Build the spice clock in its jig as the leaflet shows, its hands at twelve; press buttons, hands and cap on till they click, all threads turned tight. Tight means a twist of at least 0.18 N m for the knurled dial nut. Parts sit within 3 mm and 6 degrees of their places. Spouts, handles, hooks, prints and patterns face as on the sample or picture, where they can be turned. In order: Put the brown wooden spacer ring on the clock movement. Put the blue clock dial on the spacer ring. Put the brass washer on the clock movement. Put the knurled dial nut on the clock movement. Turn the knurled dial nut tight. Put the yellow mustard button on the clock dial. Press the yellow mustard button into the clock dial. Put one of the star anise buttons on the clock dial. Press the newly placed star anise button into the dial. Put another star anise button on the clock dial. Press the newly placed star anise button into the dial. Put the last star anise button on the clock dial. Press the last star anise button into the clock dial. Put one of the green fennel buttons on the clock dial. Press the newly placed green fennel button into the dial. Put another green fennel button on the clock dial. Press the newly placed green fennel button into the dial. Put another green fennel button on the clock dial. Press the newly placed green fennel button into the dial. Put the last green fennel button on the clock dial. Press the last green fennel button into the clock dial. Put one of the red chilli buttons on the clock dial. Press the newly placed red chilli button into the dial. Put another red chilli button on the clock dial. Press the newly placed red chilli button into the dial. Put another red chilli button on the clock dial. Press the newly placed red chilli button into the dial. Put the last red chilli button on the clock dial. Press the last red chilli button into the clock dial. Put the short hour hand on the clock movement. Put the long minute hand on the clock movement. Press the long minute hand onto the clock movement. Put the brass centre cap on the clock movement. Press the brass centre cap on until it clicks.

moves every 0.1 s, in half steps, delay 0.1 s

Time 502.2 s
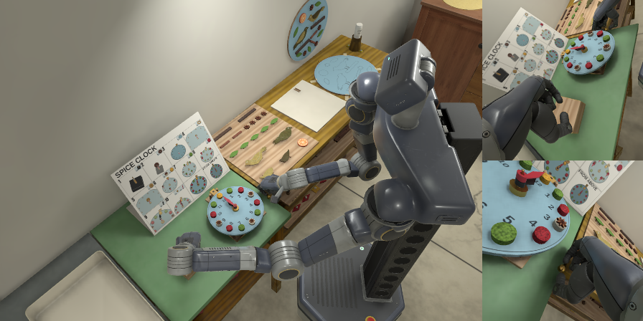C552 R504825463500600500422500563011t517529607i517566608m507544575r490540566l478539559e598792473 L442785384500600500505500400009t517470606i518436608m507456574r490460566l479461560e512756364

Ri501495500
Rt500503500i501495500
Ri501495500
Ri500495500
Rt500498499i500499499
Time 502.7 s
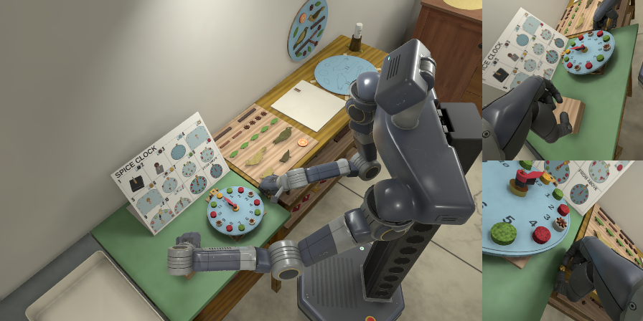C552 R504825463500600500422500563003t517533607i519559608m507544575r490540566l478539559e597792473 L442785384500600500505500400009t517470606i518436608m507456574r490460566l479461560e512756364

Rt501501498i500498498m500500498r500500498l501500499
Rt501505497i501496497m500500497r500500497l501500497
Rm500500497
Rt500506498i501495498m500500497r500500497l501500497
R501482501m500500497r500500497
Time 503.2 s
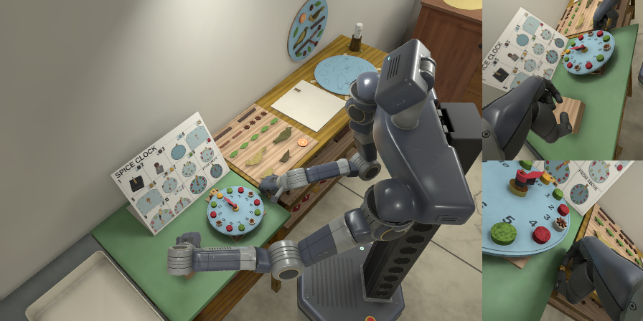C552 R504825463500600500422500563002t518534605i519558607m507544572r490540563l479539557e597792473 L442785384500600500505500400009t517470606i518436608m507456574r490460566l479461560e512756364

R501458501t500503499i500496499m500500497l501501498
R494444497t500501500i500497499m500500497r500500497l500500498
R484438491m500500497r500501498l500501498e393500595
R474440487t501502499i501496498r500501498e374486583
R454448471t501503498m500501498l500501499e359472558
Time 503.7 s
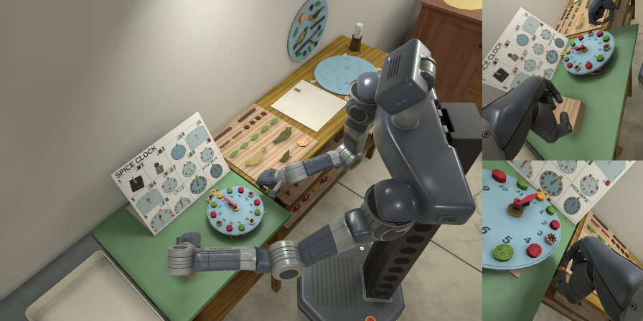C552 R501813462499600501422499563002t518534606i518558608m507544567r490541559l479540553e584793486 L442785384500600500505500400009t517470606i518436608m507456574r490460566l479461560e512756364

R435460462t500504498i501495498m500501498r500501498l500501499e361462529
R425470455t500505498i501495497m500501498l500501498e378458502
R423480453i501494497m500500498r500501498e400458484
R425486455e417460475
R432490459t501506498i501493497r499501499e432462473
